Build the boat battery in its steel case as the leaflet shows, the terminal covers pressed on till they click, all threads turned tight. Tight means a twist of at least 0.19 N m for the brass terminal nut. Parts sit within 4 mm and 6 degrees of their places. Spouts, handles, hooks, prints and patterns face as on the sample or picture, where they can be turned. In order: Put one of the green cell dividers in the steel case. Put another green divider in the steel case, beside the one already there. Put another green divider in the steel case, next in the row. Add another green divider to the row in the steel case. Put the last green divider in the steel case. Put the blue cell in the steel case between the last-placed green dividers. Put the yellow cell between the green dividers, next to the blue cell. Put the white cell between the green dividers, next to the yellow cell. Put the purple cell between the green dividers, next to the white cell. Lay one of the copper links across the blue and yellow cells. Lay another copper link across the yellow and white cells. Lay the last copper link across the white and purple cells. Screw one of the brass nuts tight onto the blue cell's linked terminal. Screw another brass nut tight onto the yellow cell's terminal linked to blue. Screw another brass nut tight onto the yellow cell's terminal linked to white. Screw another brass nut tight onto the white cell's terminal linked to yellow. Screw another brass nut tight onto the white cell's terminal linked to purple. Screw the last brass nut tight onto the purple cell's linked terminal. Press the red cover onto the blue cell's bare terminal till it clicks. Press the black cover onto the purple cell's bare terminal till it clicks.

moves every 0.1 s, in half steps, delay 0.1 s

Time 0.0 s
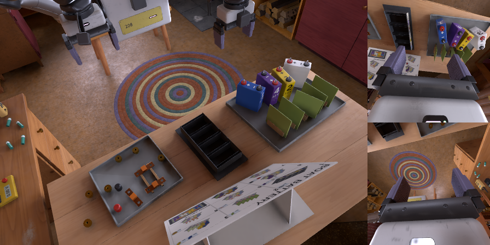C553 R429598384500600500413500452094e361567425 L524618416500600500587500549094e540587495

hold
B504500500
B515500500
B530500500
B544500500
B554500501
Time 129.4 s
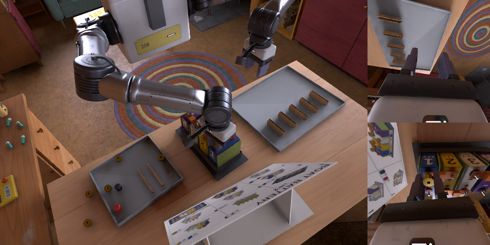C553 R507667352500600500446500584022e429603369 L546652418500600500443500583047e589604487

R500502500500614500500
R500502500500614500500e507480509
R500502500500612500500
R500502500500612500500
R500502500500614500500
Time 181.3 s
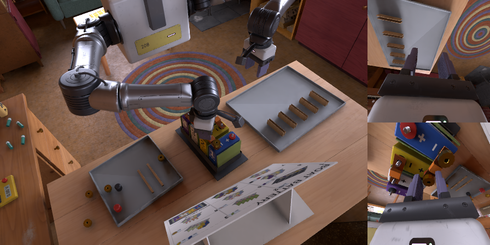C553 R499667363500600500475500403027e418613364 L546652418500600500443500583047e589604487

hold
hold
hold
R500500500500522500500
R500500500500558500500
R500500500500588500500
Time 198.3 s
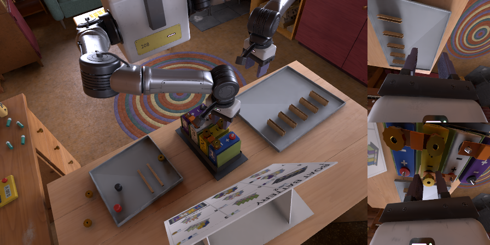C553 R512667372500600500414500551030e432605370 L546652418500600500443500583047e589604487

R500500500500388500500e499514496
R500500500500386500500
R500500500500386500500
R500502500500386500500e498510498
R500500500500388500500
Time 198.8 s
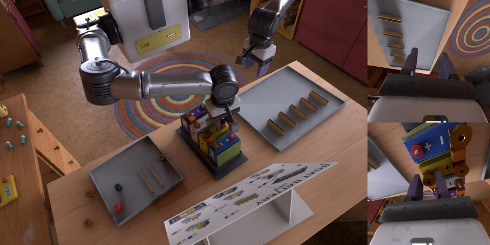C553 R512667372500600500413500451030e432609369 L546652418500600500443500583047e589603487

R500498500500396500500
R500500500500412500500
R500500500500440500500
R500500500500474500500
R500500500500494500500
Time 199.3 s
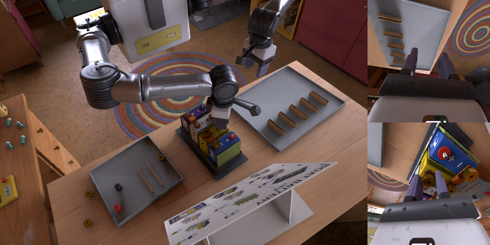C553 R512667372500600500479500402030e431612368 L546652418500600500443500582047e589604487

hold
R500500500
R500500500500500500470
hold
hold
hold
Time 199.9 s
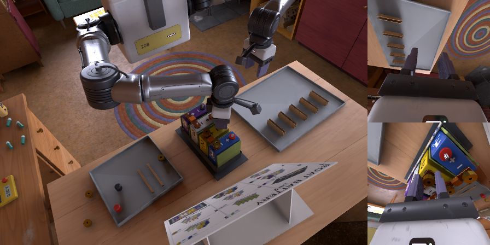C553 R512667372500600500482500402024e431612368 L546652418500600500443500583047e589604487

hold
hold
R500500500500516500500
R500500500500544500500
R500500500500574500500
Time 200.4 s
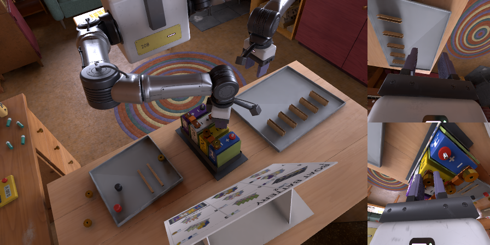C553 R512667372500600500467500405023e431612368 L546652418500600500443500583047e589604487

R500500500500596500500e503482505
R500500500500608500500
R500500500500612500500
R500500500500614500500
R500500500500614500500
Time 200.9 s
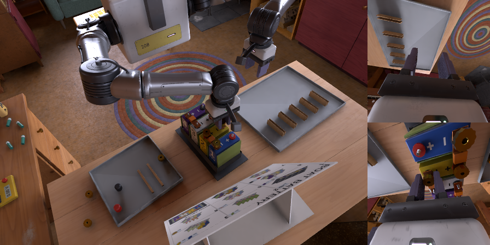C553 R512667372500600500407500464023e432609369 L546652418500600500443500582047e589604487

R500500500502612500500e503482505
R500500500500612500500
R500500500500614500500
R500500500500614500500
R500500500500612500500e505478509
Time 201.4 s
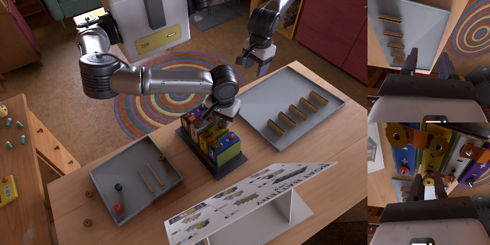C553 R512667372500600500422500563023e432605370 L546652418500600500444500583047e589603487

R500500500500612500500
R500500500500612500500
R500500500500614500500
R500500500500614500500
R500500500500612500500e508476511
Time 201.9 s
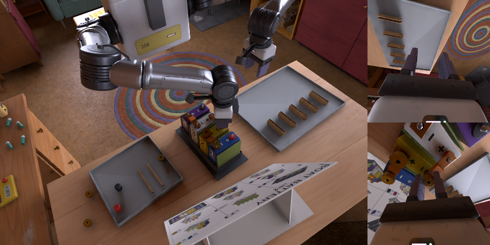C553 R512667372500600500525500597023e434599373 L546652418500600500443500582047e589604487

R500500500500612500500
R500500500500614500500
R500500500502614500500e512472516
R500500500502612500500
R500500500500604500500
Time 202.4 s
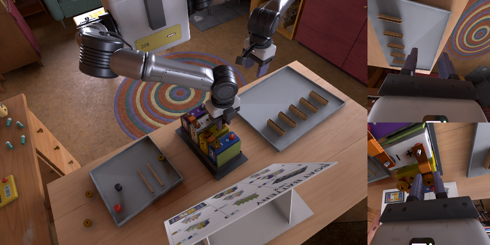C553 R512667372500600500593500536023e436593376 L546652418500600500443500583047e589604487

R500500500500588500500
R500500500500560500500
R500500500500528500500
hold
hold
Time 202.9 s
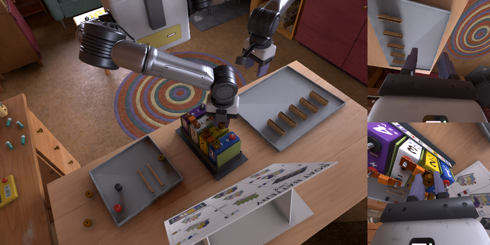C553 R512667372500600500598500481023e438589378 L546652418500600500443500583047e589603487

R500500500500498500510
R500500500500498500507
hold
hold
hold
hold
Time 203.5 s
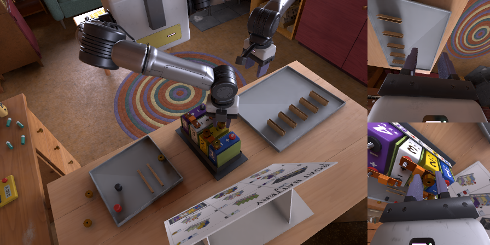C553 R512667372500600500598500482030e437589378 L546652418500600500443500583047e589603487

R500500500500496500500
R500500500500472500500
R500500500500442500500
R500500500500414500500
R500500500500396500500
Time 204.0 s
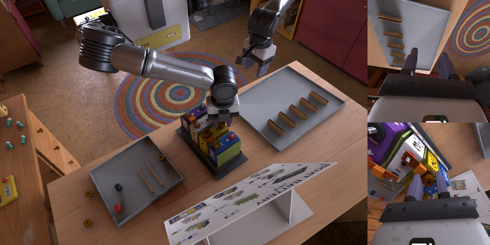C553 R512667372500600500599500511030e437590377 L546652418500600500443500583047e589603487

R500500500500390500500
R500500500500388500500e494520489
R500500500498388500500
R502500500500386500500
R500500500500386500500
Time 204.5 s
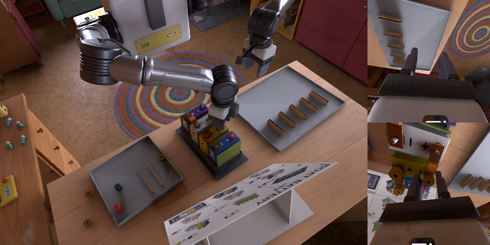C553 R512667372500600500542500591030e434597374 L546652418500600500443500583047e589603487

R500500500500388500500
R500500500500388500500
R500500500500388500500e495518493
R500500500500386500500
R500500500500386500500
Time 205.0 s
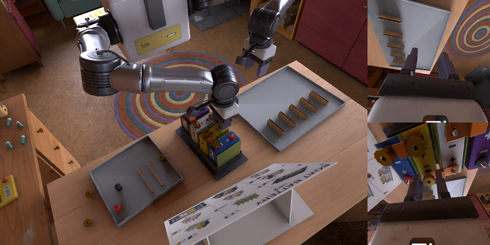C553 R513667372500600500443500582030e433603371 L546652418500600500443500583047e589604487

R500500500500388500500e497514495
R500500500500388500500
R500500500500386500500
R500502500500386500500
R500500500500388500500e499514496
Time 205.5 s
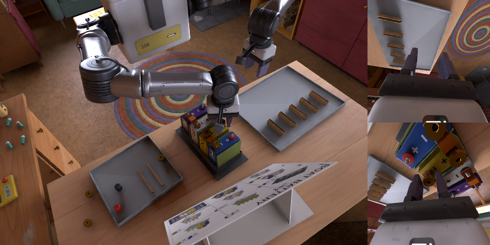C553 R512667372500600500400500491030e432608369 L546652418500600500443500582047e589604487

R500500500500388500500
R500500500500388500500
R500502500500390500500e500510498
R500500500500404500500
R500498500500424500500
